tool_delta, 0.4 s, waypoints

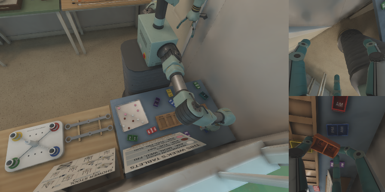R 484 879 234, 1 100 1, -10 1 -99, 54, tips 0 -75 147, 14 6 147, -13 6 147. L 403 664 979, 0 100 0, 30 0 -95, 142, tips 0 82 147, 71 -41 147, -71 -41 147. Base. Camera 959, 7 88 47, 100 -7 0

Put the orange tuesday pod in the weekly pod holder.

R493444499505500614486t500521504i500487497m501487496 L500500500500500500500 B500500500
